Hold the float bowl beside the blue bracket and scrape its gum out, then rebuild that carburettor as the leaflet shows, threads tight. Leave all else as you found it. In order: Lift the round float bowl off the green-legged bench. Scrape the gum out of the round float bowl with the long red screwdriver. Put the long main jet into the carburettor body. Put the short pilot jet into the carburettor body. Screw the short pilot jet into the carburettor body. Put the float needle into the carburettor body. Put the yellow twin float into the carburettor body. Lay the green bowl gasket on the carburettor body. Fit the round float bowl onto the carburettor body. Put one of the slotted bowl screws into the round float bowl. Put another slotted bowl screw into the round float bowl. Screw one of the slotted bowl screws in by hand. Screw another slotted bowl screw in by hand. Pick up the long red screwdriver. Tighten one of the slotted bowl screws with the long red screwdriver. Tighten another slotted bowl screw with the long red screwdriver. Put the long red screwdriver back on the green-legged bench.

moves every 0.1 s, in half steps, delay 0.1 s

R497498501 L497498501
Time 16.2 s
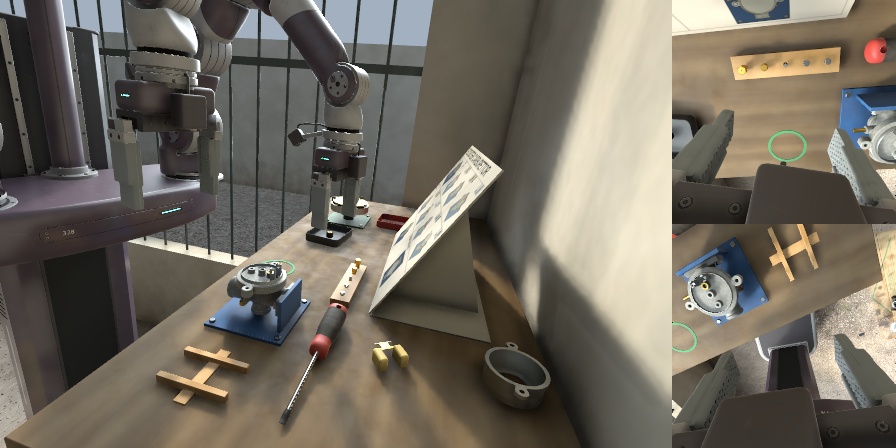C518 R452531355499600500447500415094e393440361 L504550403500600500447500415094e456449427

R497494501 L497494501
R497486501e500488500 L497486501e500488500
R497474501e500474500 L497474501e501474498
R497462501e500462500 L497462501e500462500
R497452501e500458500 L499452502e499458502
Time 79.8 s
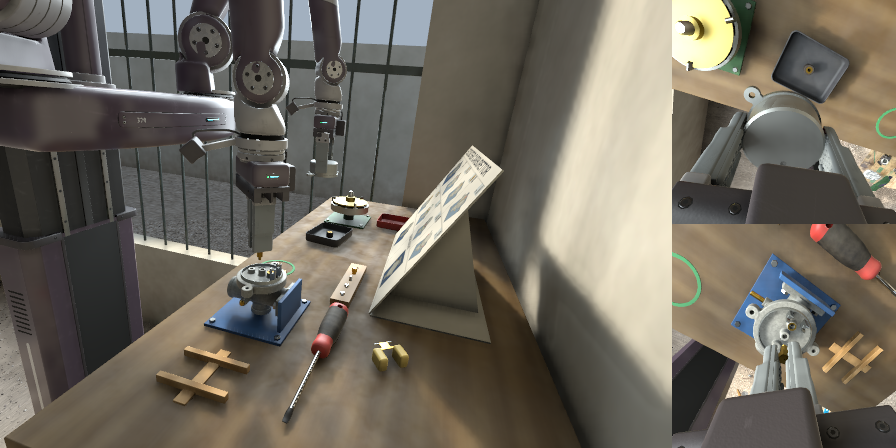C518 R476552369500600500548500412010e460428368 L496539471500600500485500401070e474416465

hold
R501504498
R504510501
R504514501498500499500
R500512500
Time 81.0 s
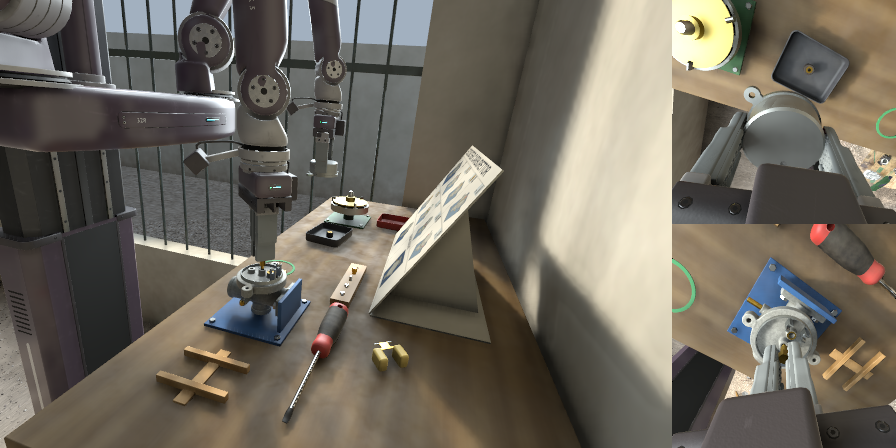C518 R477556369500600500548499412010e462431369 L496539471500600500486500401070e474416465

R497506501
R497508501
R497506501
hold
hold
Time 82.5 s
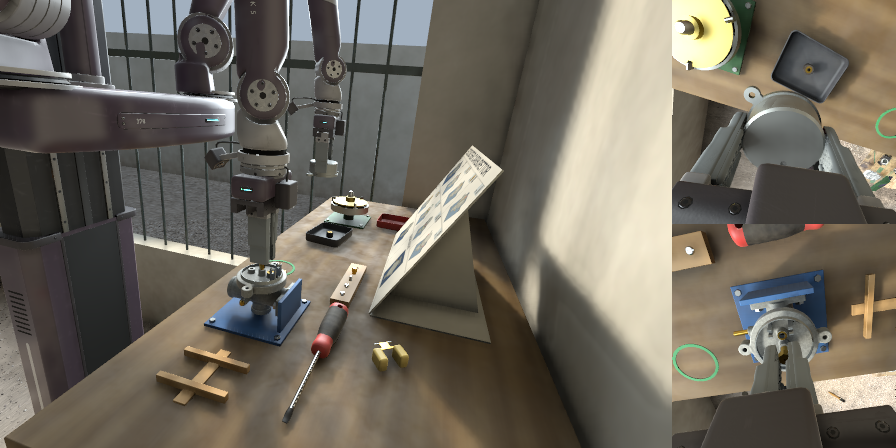C518 R477557369500600500472500404010e464431369 L496539470500600500486500401070e474416465

R498504503500500500510
R498504503500500500505
hold
hold
R496498499
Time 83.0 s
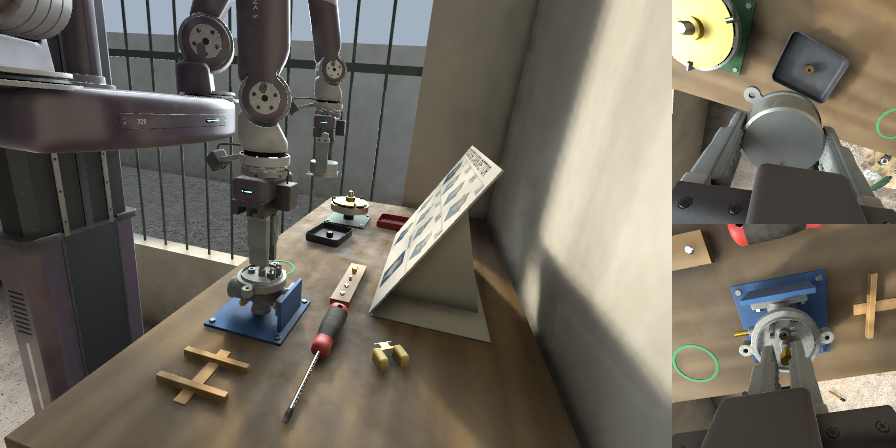C518 R477558370500600500472500404015e465432369 L496539471500600500486500401070e473416465

R487500501
R477500501e487500501 Le502500501
R478500497e488500496
R491498492e491500492 Le502500501
R520498485
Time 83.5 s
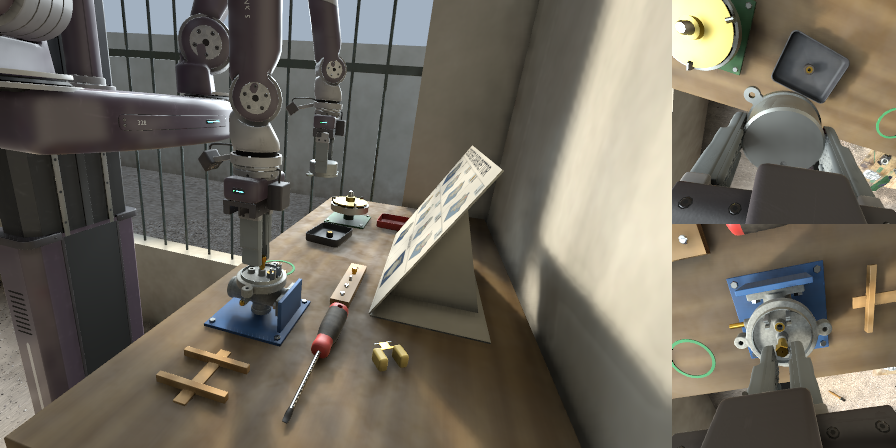C518 R474558370500600500472500404015e463432369 L496539471500600500486500401070e474416465

R546500483
R539500493
R511500508
R473498518
R449496518
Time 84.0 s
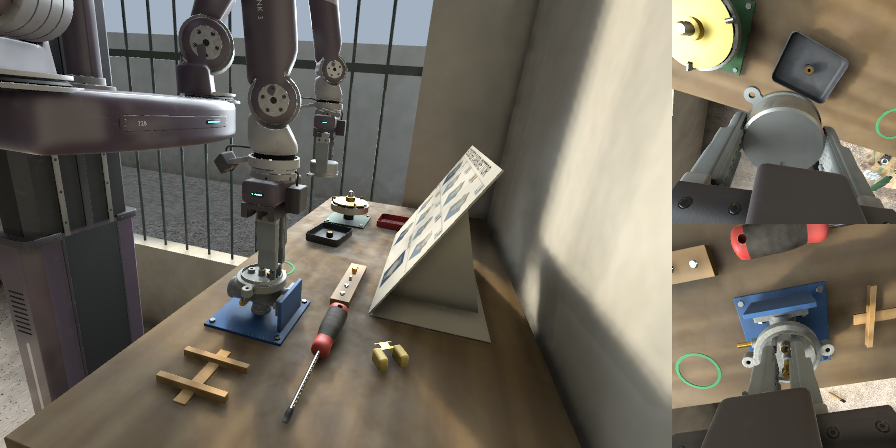C518 R480558369500600500472500404017e463433369 L496539470500600500485500401070e474415465

R458496505e483496503 Le502500501
R484498491e489500488 Le504500501
R523500482
R548500480
R539500493
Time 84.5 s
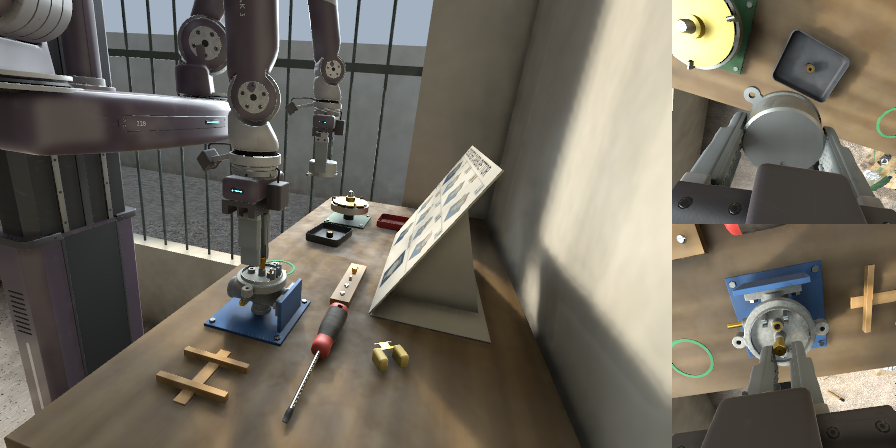C518 R477558369500600500473500404015e463433367 L495539471500600500486500401070e474415465

R510500510
R472500519
R447498517
R458496505
R485498490
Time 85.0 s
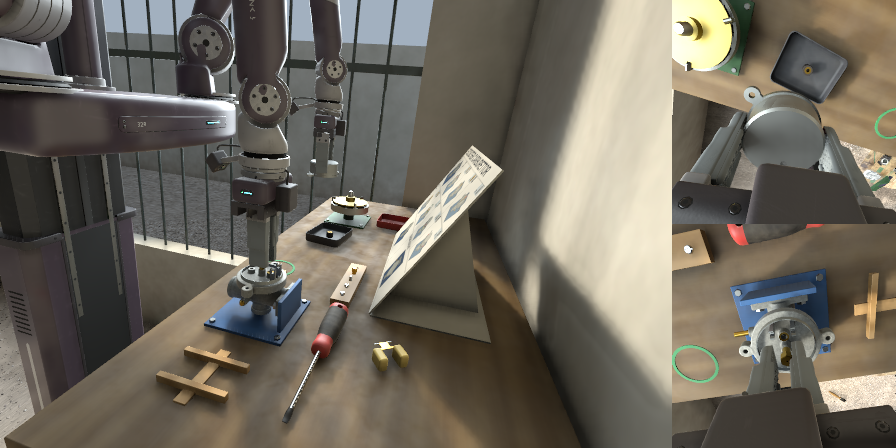C518 R474558370500600500473500404015e461432370 L496539470500600500485500401070e474415465

R524500480
R548500480
R539500493
R510500510
R472498519
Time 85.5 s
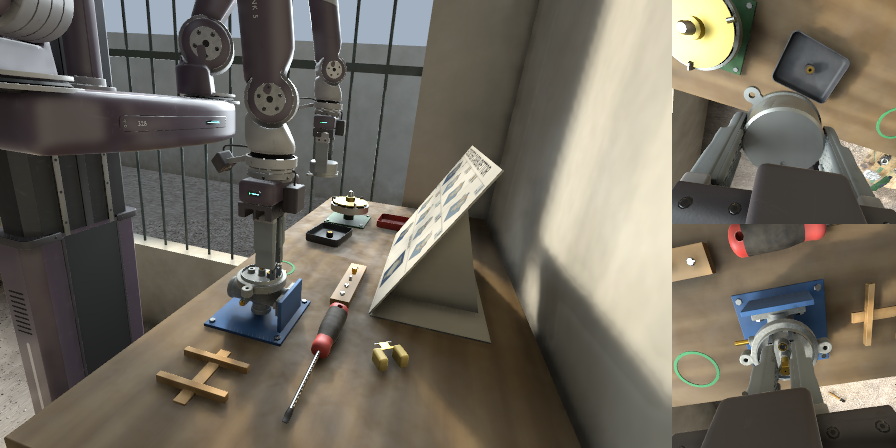C518 R481558369500600500472500404015e463434368 L496539470500600500486500401070e474415465

R447498520
R459496518
hold
R497498505
hold
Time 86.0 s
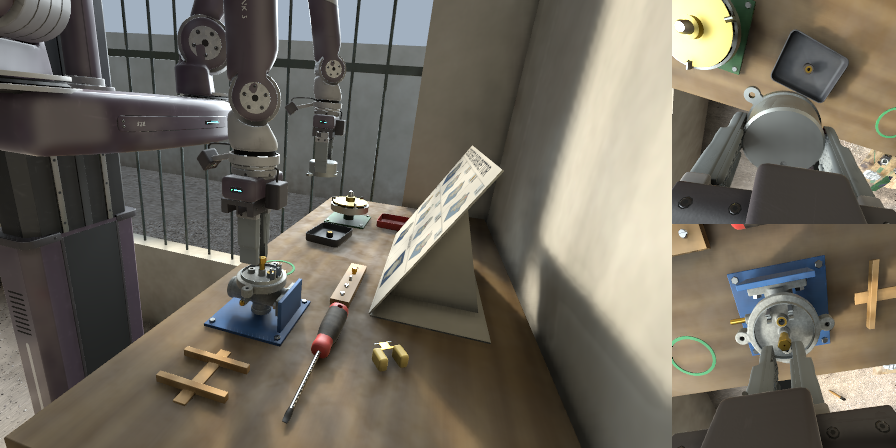C518 R473558371500600500472500404016e461432370 L495538470500600500486500401070e474415465

hold
R500500493
R505500482
R526498477
R545498480
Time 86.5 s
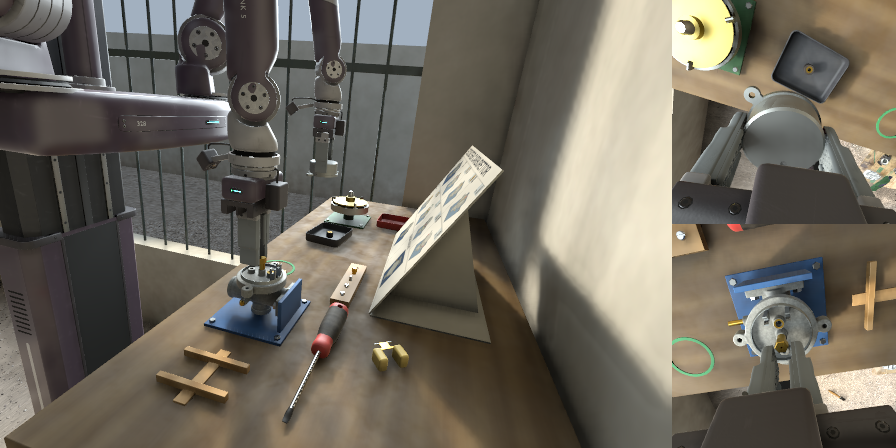C518 R475558369500600500473500404016e462433368 L496539471500600500486500401070e474415465

R536498493
R509498511
R472500519
R447498520
R459498506
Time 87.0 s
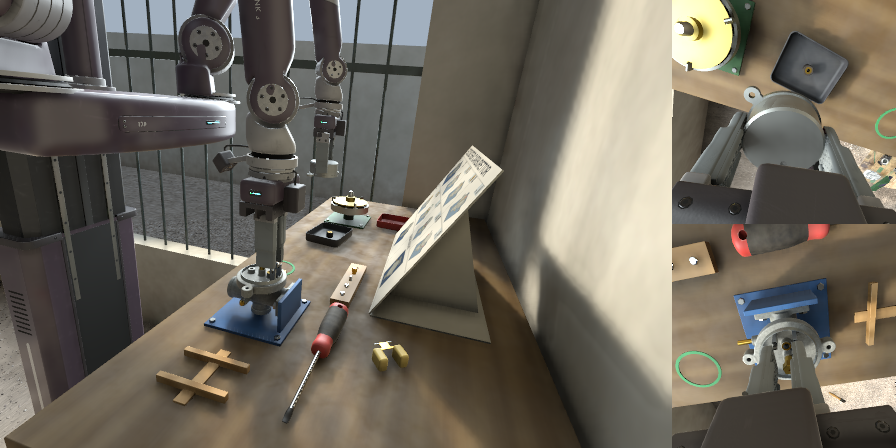C518 R477558370500600500472500404015e461433370 L496539470500600500485500401070e474415465

R485498490
R521498480
R547500481
R541500494
R510500510
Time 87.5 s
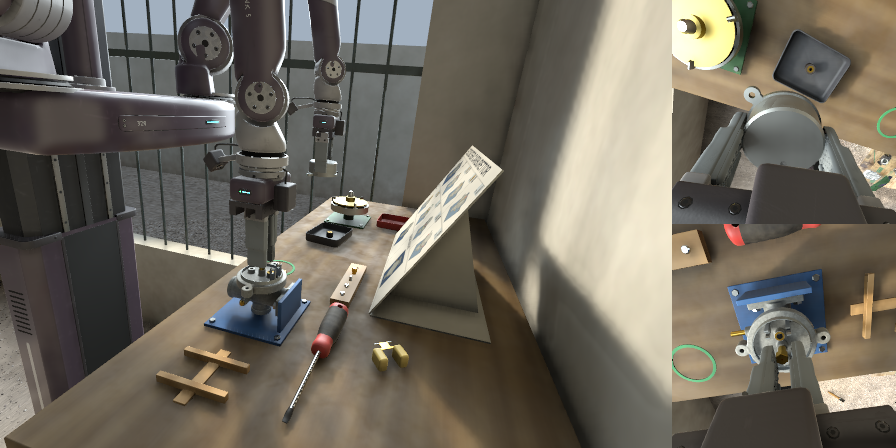C518 R480558368500600500473500404015e463433367 L496539471500600500486500401070e474415465

R472498519
R447498520
R455498505
R480498491
R521498483
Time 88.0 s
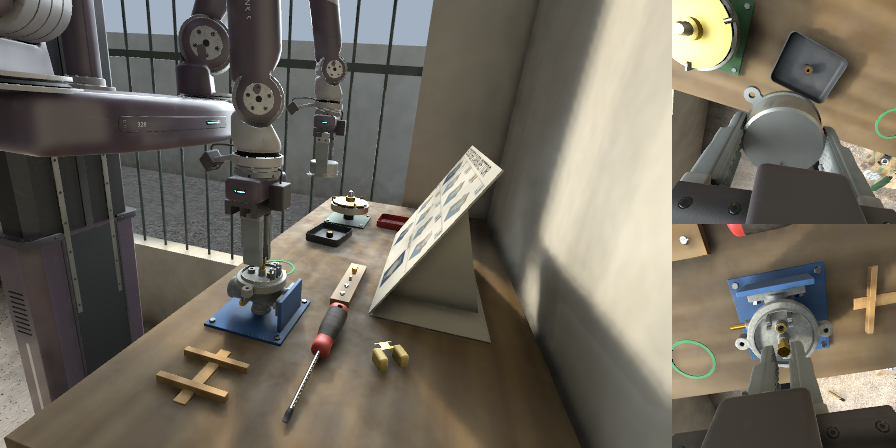C518 R474558370500600500473500404015e461432370 L496539470500600500486500401070e474415465

R547500481
R539500493
R510500510
R472500519
R447498520
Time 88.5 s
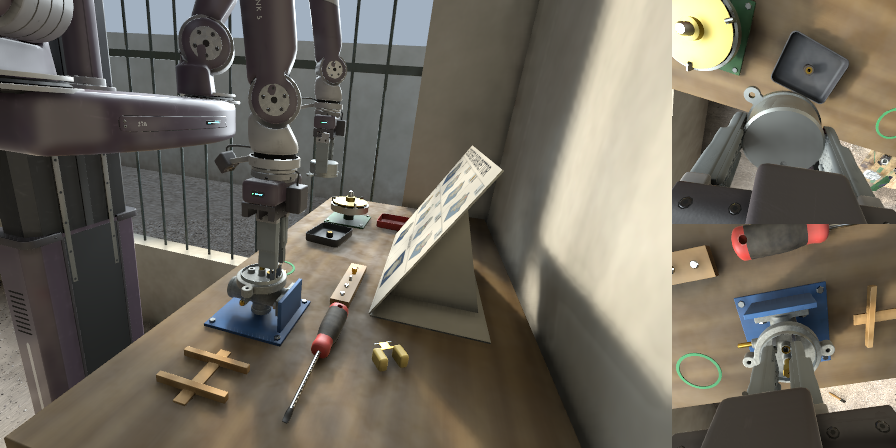C518 R481558369500600500473500404018e462433369 L496539470500600500485500401070e474415465

R455498512
R480498501
R507498493
R518500491
R515500493
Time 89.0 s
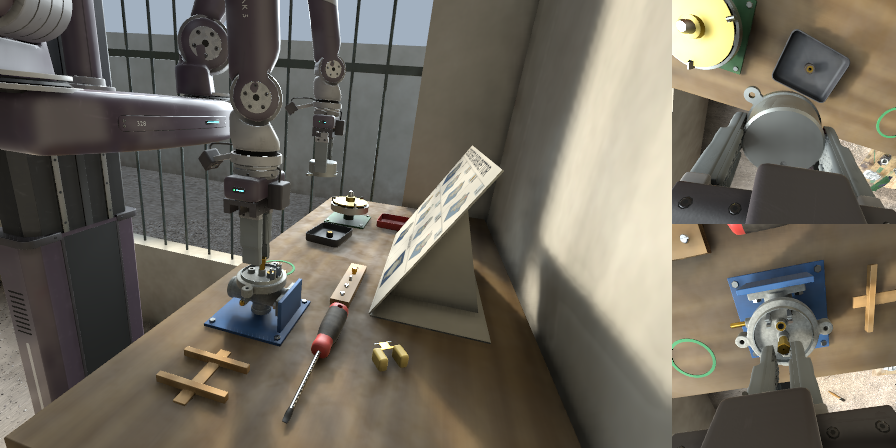C518 R476558370500600500473500404015e462433369 L495539471500600500486500401070e474415465

hold
hold
R496498499
hold
hold
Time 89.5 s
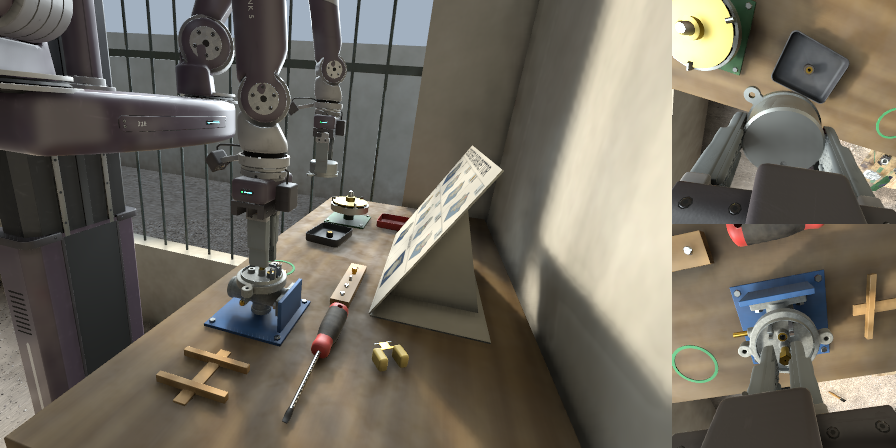C518 R477558370500600500472500404015e462433369 L496539471500600500486500401070e474415465

R498498499500500500485
hold
hold
hold
hold
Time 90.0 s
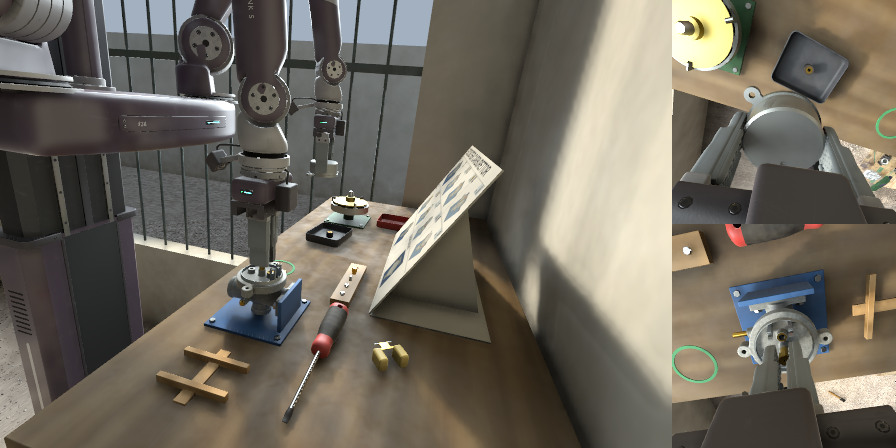C518 R477558369500600500472500404011e462433369 L496539471500600500486500401070e474415465

hold
R497498501501534498500
R497498501501566498500
R497498501500576500500
R498498499502572501500
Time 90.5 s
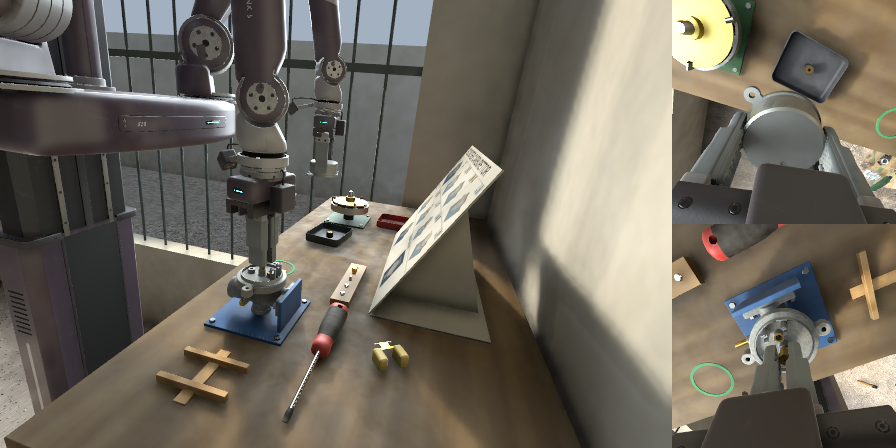C518 R477558369500600500438500421011e462433369 L496539471500600500486500401070e474415465

R500498500501546498500
R498500499501518498500
R498500499500504500500
hold
hold
